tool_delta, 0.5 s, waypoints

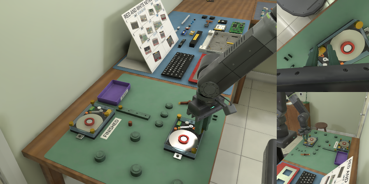R 198 571 574, 0 100 0, -84 0 -54, 21. Base. Camera 616, -1 59 81, 100 2 0

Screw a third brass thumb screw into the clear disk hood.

R500499500500500363500 B500500500
